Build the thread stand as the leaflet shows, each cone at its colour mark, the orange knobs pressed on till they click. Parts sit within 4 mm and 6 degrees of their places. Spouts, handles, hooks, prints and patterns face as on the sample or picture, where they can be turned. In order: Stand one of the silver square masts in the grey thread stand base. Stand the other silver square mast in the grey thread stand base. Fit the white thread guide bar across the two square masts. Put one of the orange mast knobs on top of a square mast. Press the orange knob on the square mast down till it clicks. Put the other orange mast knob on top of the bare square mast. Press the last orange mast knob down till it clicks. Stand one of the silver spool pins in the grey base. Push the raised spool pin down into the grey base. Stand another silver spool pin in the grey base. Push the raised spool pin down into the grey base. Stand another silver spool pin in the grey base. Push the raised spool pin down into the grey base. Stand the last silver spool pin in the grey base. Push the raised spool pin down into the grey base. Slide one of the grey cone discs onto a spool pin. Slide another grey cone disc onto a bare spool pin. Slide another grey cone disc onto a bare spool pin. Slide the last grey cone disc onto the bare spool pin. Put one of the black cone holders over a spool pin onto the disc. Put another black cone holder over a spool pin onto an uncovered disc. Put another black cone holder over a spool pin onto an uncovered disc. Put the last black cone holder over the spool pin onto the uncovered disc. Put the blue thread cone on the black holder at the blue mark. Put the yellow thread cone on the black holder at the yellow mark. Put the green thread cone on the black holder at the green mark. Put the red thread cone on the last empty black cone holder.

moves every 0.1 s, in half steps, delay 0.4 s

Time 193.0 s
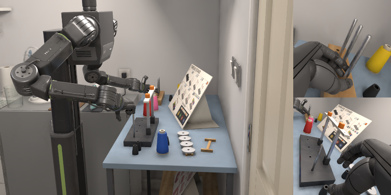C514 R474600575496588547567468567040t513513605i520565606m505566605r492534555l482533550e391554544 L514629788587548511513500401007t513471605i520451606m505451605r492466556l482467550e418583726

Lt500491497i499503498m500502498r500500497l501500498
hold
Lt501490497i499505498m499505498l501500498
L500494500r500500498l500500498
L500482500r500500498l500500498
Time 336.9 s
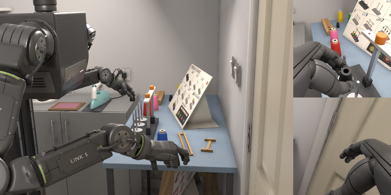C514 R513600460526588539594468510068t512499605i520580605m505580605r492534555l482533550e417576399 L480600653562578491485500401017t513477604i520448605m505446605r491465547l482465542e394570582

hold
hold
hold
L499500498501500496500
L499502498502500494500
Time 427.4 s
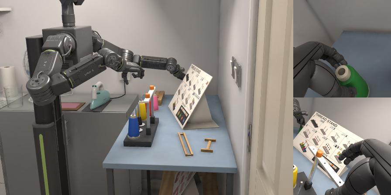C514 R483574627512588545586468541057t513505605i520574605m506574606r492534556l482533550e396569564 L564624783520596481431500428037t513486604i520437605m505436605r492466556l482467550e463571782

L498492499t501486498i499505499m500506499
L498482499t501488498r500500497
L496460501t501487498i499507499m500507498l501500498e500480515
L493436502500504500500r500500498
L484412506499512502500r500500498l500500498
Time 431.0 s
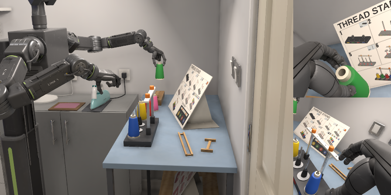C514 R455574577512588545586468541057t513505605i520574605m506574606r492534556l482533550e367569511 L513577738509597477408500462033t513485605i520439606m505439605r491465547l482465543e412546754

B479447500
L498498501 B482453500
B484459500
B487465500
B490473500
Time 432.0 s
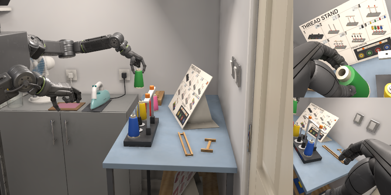C514 R428574527512588546586468540057t513505605i520574605m506574606r492534556l482533550e341569464 L485576688509597478408500462033t513485605i520439606m505439605r491465547l482465543e387547707

hold
hold
hold
hold
hold
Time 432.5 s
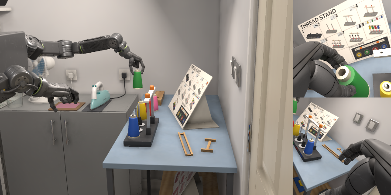C514 R428574527512588545586468541057t513505605i520574605m506574606r492534556l482533550e341569464 L485577688509597477408500462033t513485605i520439606m505439605r491465547l482465543e386546707

hold
L496500493
L493504479
L488510459
L485516442
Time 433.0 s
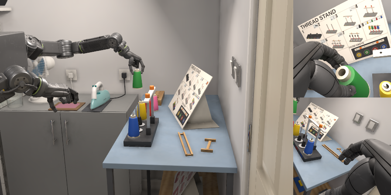C514 R427574526512588545586468541057t513505605i520574605m506574606r492534556l482533550e341569464 L485577687509597477408500462033t513485605i520439606m505439605r491465547l482465543e386546707

L477522425498502499500
L473526416
L479526417496502499500
L490520425
L498514441
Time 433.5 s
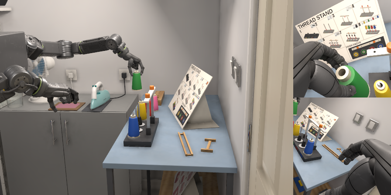C514 R427574526512588545586468541057t513505605i520574605m506574606r492534556l482533550e341569464 L483579681509597478408500462033t513485605i520439606m505439605r491465547l482465543e386548706

L503508457
L503504476
hold
hold
hold
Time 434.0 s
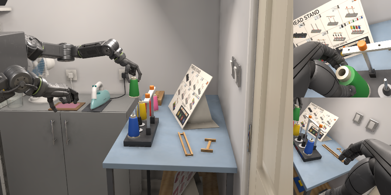C514 R427574526512588545586468541057t513505605i520574605m506574606r492534556l482533550e341569464 L481584666509597476407500463033t513485605i520439606m505439605r491465547l482465543e389552704

hold
hold
L503498488
L506500477
L514502456
L520506443
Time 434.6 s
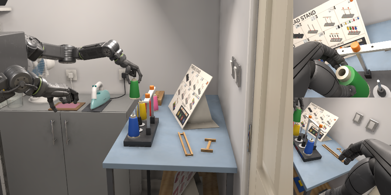C514 R427574526512588545586468541057t513505605i520574605m506574606r492534556l482533550e341569464 L481584664509597476407500463033t513485605i520439606m505439605r491465547l482465543e390553703

L522508442
L518512449e537514471
L511516468e523502484
L502522484e510496494
L497522495
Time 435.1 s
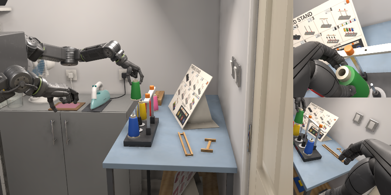C514 R427574526512588545586468541057t513505605i520574605m506574606r492534556l482533550e341569464 L485585655509597476407499463033t513485605i520439606m505439605r491465547l482465543e396558698

L496520499
L498512501
hold
hold
hold
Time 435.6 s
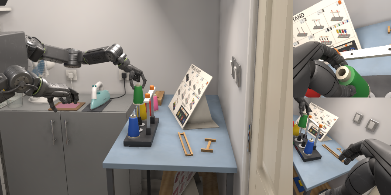C514 R427574526512588545586468541057t513505605i520574605m506574606r492534556l482533550e341569464 L486589651509597476407500463033t513485605i520439606m505439605r491465547l482465543e398558697

hold
L498506499
L498518499
L498542499
L498562501
L498582501
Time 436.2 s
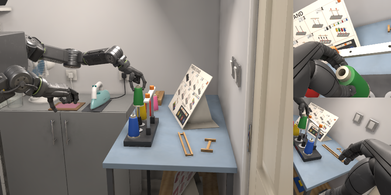C514 R427574526512588545586468541057t513505605i520574605m506574606r492534556l482533550e341569464 L486590651509597476407500463033t513485605i520439606m505439605r491465547l482465543e398558697

L498590501
L498586501
L497576503
L498556501
L498536501
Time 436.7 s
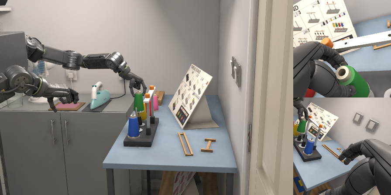C514 R427574526512588545586468541057t513505605i520574605m506574606r492534556l482533550e341569464 L487604651509597475407499463033t513485605i520439606m505439605r491465547l482465543e397563696

L498518499
L498508499t500490498i500505499m500505498r500499500
L498502499t500497500i500502500m500502500r500499500
L498502499t500501500i500499500m500499500r500501500
Lt500501500i500498500m500498500r500501500
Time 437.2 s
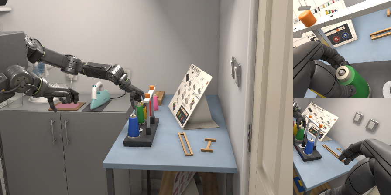C514 R427574526512588545586468541057t513505605i520574605m506574606r492534556l482533550e341569464 L487615652509597476407499463033t513485605i520439606m505439605r491465547l482465543e396567694

Lt500501500i500498500m500498500
Lt500502500i500497500m500497500
Lt500505500i500494500m500495500r500500501l500501501
Lt500509500i500490500m500490500r500502502l501502502
Lt500507500m500492500r500501505l500501504
Ll500501503
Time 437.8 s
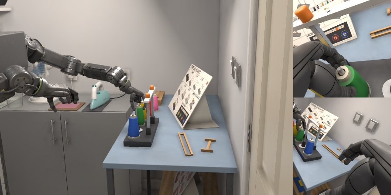C514 R427574526512588545586468541057t513505605i520574605m506574606r492534556l482533550e341569464 L487616651509597476407500463039t512488605i520436606m505435605r492465547l482465543e396567694

Lr500500503
L498492501r500500502l500500501
L496482505r500500502l501500501
L493464509
L492444512r500500502l500500501
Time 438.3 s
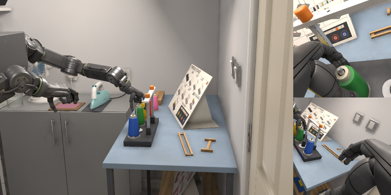C514 R427574526512588545586468541057t513505605i520574605m506574606r492534556l482533550e341569464 L487616651509597476407500463056t512495605i520426606m505427605r492466552l482467547e396567694

L490430520500498500500t500502500i500498500m500498500l500500501
L488426528500496500500l500500501e491458526
L482430549500492500500r500500501l500500501
L477436575500484500500l500500501
L474452601500476500500l500500501
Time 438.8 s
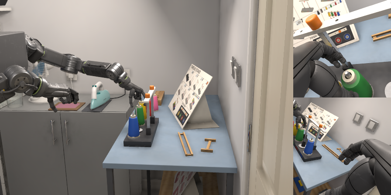C514 R427574526512588546586468541057t513505605i520574605m506574606r492534556l482533550e341569464 L486608653510597476407500463057t512496605i520426606m505426605r492466555l482467548e395564696

L473474621501468498500
L480494631501464498500
L492506633501460498500
L510508629500460500500
L527506626500458500500
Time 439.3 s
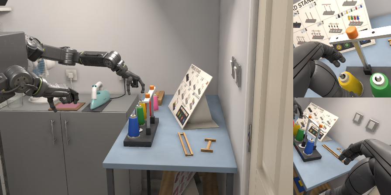C514 R427574526512588546586468541057t513505605i520574605m506574606r492534556l482533550e341569464 L482597669513596477413500451060t512497605i520425606m505425605r492466556l482467549e388554704

L535508620500460500500
L536518612501464498500
L532532596501470498500
L530548579501474498500
L526554555501480498500
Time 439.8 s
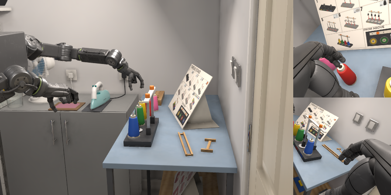C514 R427574526512588545586468541057t513505605i520574605m506574606r492534556l482533550e341569464 L485598696519596481430500429060t512497605i520425606m505425605r492466556l482467549e386551706

L520548534502486499500
L512534516502492499500
hold
hold
L498500499
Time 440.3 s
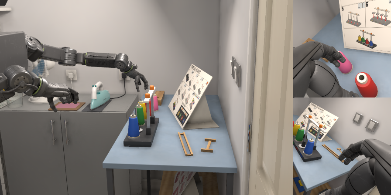C514 R427574527512588545586468541057t513505605i520574605m506574606r492534556l482533550e341569464 L491607711523596484443500418060t512497605i520425606m505425605r492466556l482467550e392557701

L498500499500500500500
hold
hold
L501506496
L504518493
L509536490
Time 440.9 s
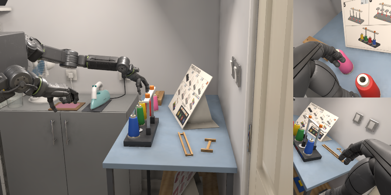C514 R427574526512588545586468541057t513505605i520574605m506574606r492534556l482533550e341569464 L492609712523596485444501417060t512497605i520425606m505425605r492466556l482467550e393559700

L514550487e525520476
L516556486
L516554486500500500500t500498500i500501500m500503500
L513546489t500496500i500503500m500505500
L508534492m500505500
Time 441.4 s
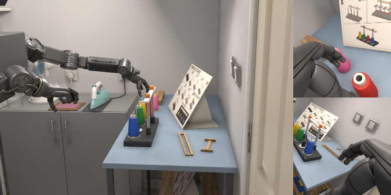C514 R427574526512588545586468541057t513505605i520574605m506574606r492534556l482533550e341569464 L494614711523596485444500417060t512497605i520425606m505425605r492466556l482467550e395561698

L504520495t500496500i500503500m500505500
Lt500496500i500504500m500505500
Lt500496500m500505500
Lt500496500i500504500m500505500
Lt500496500i500504500m500505500
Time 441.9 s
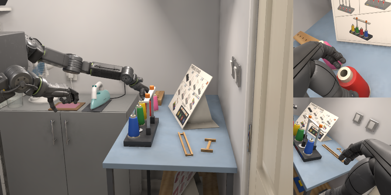C514 R427574526512588545586468541057t513505605i520574605m506574606r492534556l482533550e341569464 L497624709523596485444500417052t512493605i520428606m505430605r492466556l482467550e399565693

Lt500496500i500505500m500505500
L498498499t500496500i500505500m500505500
Lt500496500i500506500m500499500
Lt500501500i500506500m500499500
Li500507500
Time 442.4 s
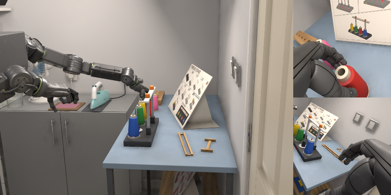C514 R427574526512588545586468541057t513505605i520574605m506574606r492534556l482533550e341569464 L497624709523596485444500417039t513488605i520434606m505437605r492466556l482467550e399566693

L498494499t500498499i500502499m500502499
L498484499t501491499i499502499m500504499r500500499
L495464496500502500500r500500497l501500498
L489438489500504500500
L476420473500508500500i500504499
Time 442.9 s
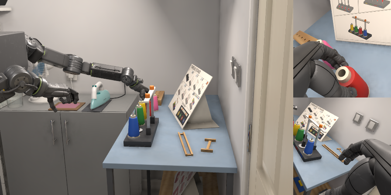C514 R427574526512588545586468541057t513505605i520574605m506574606r492534556l482533550e341569464 L497624709523596485444500417037t512489605i521441606m505437605r492466556l482467550e399565693

L459410451500514500500t500492499i500505499m500504499r500500498l500500498
L443414428499522502500t500491499m500505499r500500498
L429424412499526502500t500489498i499505499r500500498l500500498
L422436400499530502500t501488498i499506499m500505498r500500498l501499498
L419444395501534502500t501487498m500506498r500500498
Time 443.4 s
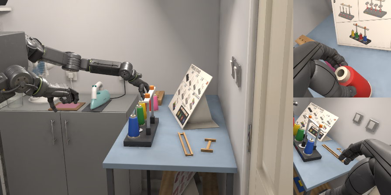C514 R427574527512588545586468541057t513505605i520574605m506574606r492534556l482533550e341569464 L493611704522596484440501420034t513486605i520440605m505438605r492466552l482467547e395561698

L422448391501536502500t501488498r500500498l500499498
L428444391501538502500r500499498
L444438387499536504500
L466434383499536504500
L490438377499534502500e538520482
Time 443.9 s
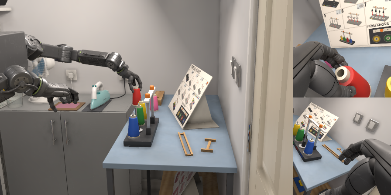C514 R427574526512588545586468541057t513505605i520574605m506574606r492534556l482533550e341569464 L480599686518597482426501433033t512485604i520440605m505439605r492467549l482466544e383550707

L512448373499532502500r500499499l500499499e562542465
L523462378499528502500e575542454
L529476388499522502500e575528454
L525488409500516500500e566514458
L518494434e548504470
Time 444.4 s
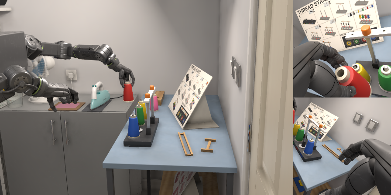C514 R427574526512588545586468541057t513505605i520574605m506574606r492534556l482533550e341569464 L474587662512597479412500452033t512485604i520440605m505439605r492465548l482466543e386550706

L511496460501506498500e531502479
hold
hold
hold
hold
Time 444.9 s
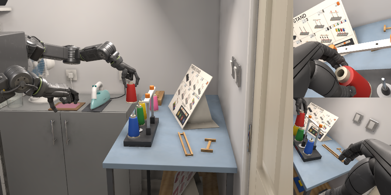C514 R427574526512588545586468541057t513505605i520574605m506574606r492534556l482533550e341569464 L479585644509597478407500462033t512485604i520440605m505439605r492465547l482465543e398554698

L503500490
L506500477e521500485
L514502456502500501500e539496471
L520504441504500501500e552488462
L523506440e552486461
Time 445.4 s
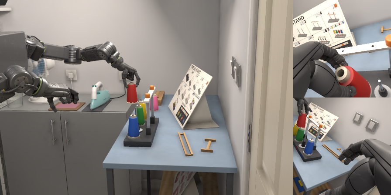C514 R427574526512588545586468541057t513505605i520574605m506574606r492534556l482533550e341569464 L479585644509597478407500463033t512485604i520440605m505439605r492465547l482465543e399554698

L518510449504500499500e543486466
L511516468e527490478
L502522484e513492489
L499522496e505494497
L498518501e502496499
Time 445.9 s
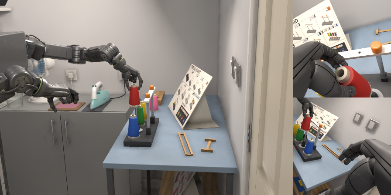C514 R427574526512588545586468541057t513505605i520574605m506574606r492534556l482533550e341569464 L483586633509598480407500463033t512485604i520440605m505439605r492465547l482465543e408552691

L499512502e502494501
Le502498499
hold
hold
hold
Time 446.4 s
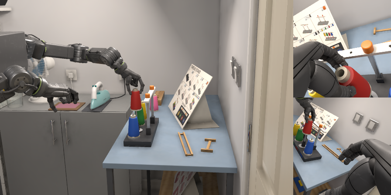C514 R427574526512588545586468541057t513505605i520574605m506574606r492534556l482533550e341569464 L484591631509598480407501463033t512485604i520440605m505439605r492465547l482465543e409551690

L496506501
L498518501
L498542501
L498562501
L498580501
L498590501
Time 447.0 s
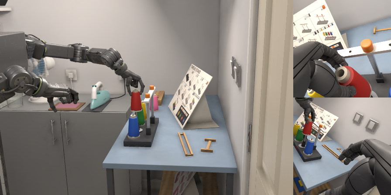C514 R427574526512588545586468541057t513505605i520574605m506574606r492534556l482533550e341569464 L484592631509598480407501463033t512485604i520440605m505439605r492465547l482465543e409551690

L498586501
L498574501
L498554501
L498538501
hold
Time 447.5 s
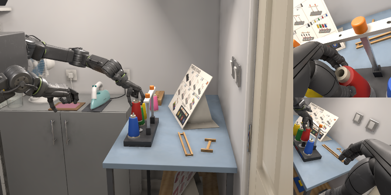C514 R427574526512588545586468541057t513505605i520574605m506574606r492534556l482533550e341569464 L484608632509598480407501463033t512485604i520440605m505439605r492465547l482465543e408557689

Lt501491499i499505500m500505499r499499500
L498502501500500500500t500497500i500502500m500502500r500499500
Lt500501500i500499500m500499500r500501500
Lt500501500r500501500
L498500499t500501500i500498500m500498500
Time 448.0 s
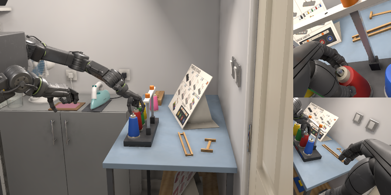C514 R427574526512588545586468541057t513505605i520574605m506574606r492534556l482533550e341569464 L484616632509598480407501463034t512485604i520440606m505438605r492465547l482465543e408561688

Lt500502500i500497500m500497500
Lt500506500i500493500m500494500r500500501l500501501
Lt500508500i500489500m500491500r500502502
Lt500506500m500492500r500501505l500501503
Ll500501503
Lr500500503l501501505
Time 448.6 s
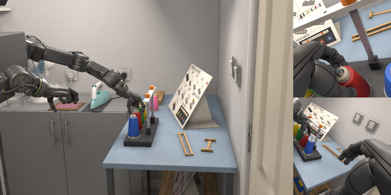C514 R427574526512588546586468541057t513505605i520574605m506574606r492534556l482533550e341569464 L484616632509598480407501463042t512489605i520435606m505434605r492465548l482465543e408561688

L497492503r500500502e504490501
L496482505r500500502l500500502
L493464509l500500502
L490444512r500500502
L485426519t500506500i500493500m500493500
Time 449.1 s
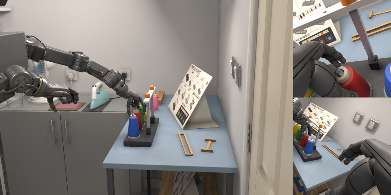C514 R427574526512588546586468541057t513505605i520574605m506574606r492534556l482533550e341569464 L484616632509598480407501463056t512495605i520427606m505426605r492467553l482467548e408560688

L474416526t500507500
L459424528
L444440530
L444448528
L463440523
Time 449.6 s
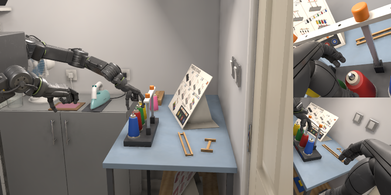C514 R427574526512588546586468541057t513505605i520574605m506574606r492534556l482533550e341569464 L482605634509598480407501463066t512500605i520421606m505421605r492467555l482467550e406555692

L495424517
L527410514e513468497
L547408517e524466490
L550412520e527462487
L542428522e519466491
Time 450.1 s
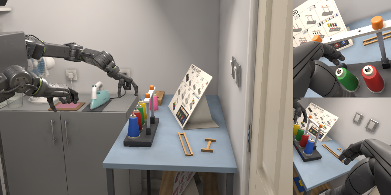C514 R427574526512588546586468541057t513505605i520574605m506574606r492534556l482533550e341569464 L474592640509598480407501463070t512502605i520420606m505420605r492467555l482467550e400549699

L528444520e512472495
L513462514
L504478507
hold
L499496502
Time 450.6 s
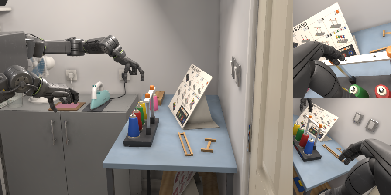C514 R427574526512588546586468541057t513505605i520574605m506574606r492534556l482533550e341569464 L483576644508598480407500463070t512502605i520420606m505420605r492467555l482467550e404542697

hold
hold
hold
hold
hold
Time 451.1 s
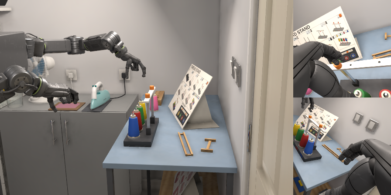C514 R427574526512588545586468541057t513505605i520574605m506574606r492534556l482533550e341569464 L484573644509598480407501463070t512502605i520420606m505420605r492467555l482467550e404541697

hold
hold
hold
hold
hold
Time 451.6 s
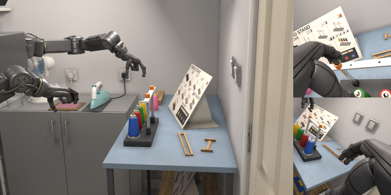C514 R427574526512588545586468541057t513505605i520574605m506574606r492534556l482533550e341569464 L484573645509598480407501463070t512502605i520420606m505420605r492467555l482467550e404541697

done
